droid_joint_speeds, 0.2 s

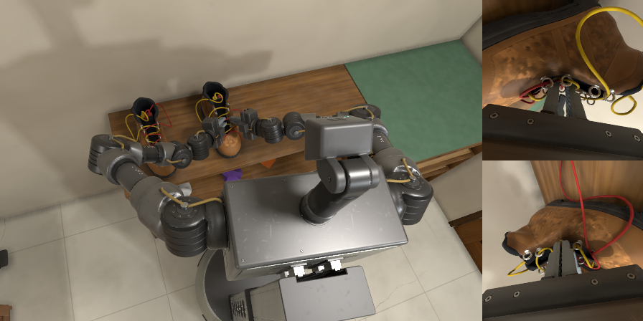R joints 61 19 -99 98 -6 -46 8, 568 53 118, 63 53 -57, -60 -14 -79, 2. L joints 62 37 -114 106 24 -35 6, 566 96 111, 72 -53 -44, 59 16 79, 12. Torso joints 841. Base. Camera -100 242 1196, 41 -16 -90, -16 -98 10

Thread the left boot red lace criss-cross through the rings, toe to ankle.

[0.01, 0.06, 0.01, -0.02, -0.01, 0.08, -0.01, 0.87, -0.09, -0.07, 0.06, -0.05, 0.12, -0.15, -0.01, 0.89, 0.000, 0.000, 0.000, 0.00]
